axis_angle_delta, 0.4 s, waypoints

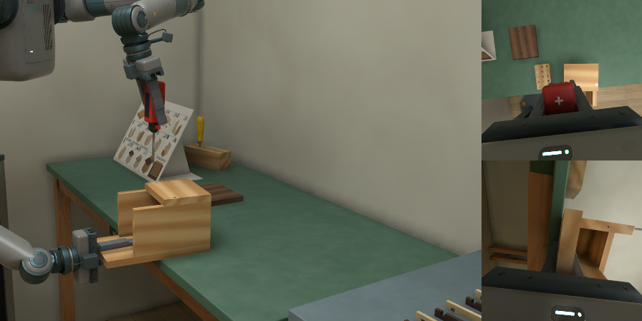R 448 -196 10, 80 60 0, 0 0 100, 18. L 474 -89 329, 22 17 -96, 64 -77 1, 42. Base. Camera 812 -1563 599, -8 97 -25, 100 9 3

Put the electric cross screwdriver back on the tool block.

right position: 0.0 0.0 0.2; rotation: 0.49 -0.83 -0.28 1.3; gripper: 0.0
left position: 0.6 9.8 5.4; rotation: -0.17 0.10 0.98 17.4; gripper: 3.1
base: 0.0 0.0 0.0
